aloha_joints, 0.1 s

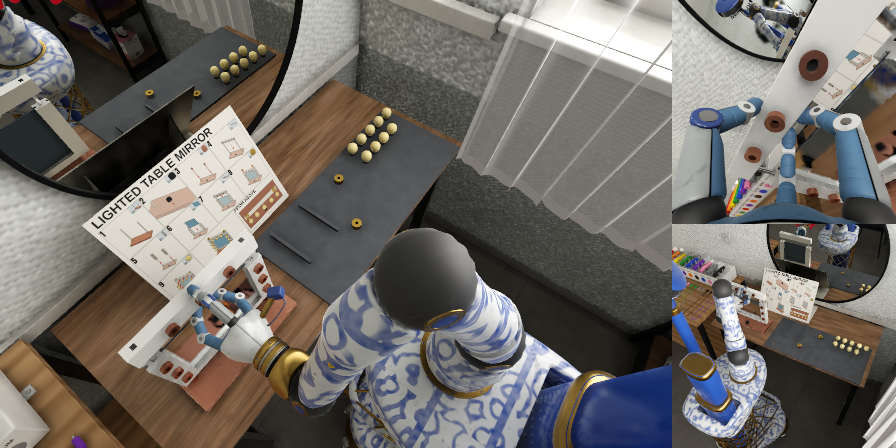R joints -40 24 14 139 -127 83 -16, 491 242 271, 100 1 -2, -2 2 -100, 35, tips 0 -35 146, 15 15 143, -14 16 143. Torso joints 469. Base. Camera 171 277 905, 30 -41 -86, -80 -60 0
[-0.701, 0.422, 0.243, 2.430, -2.223, 1.449, -0.278, 0.25, 0.000, -0.035, 0.146, 0.015, 0.015, 0.143, -0.014, 0.016, 0.143, 0.469, 0.000, 0.000, 0.000]

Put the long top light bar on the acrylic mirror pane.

[-0.707, 0.437, 0.237, 2.429, -2.230, 1.471, -0.287, 0.14, 0.000, -0.011, 0.138, 0.004, 0.001, 0.134, -0.003, 0.000, 0.134, 0.469, 0.000, 0.000, 0.000]
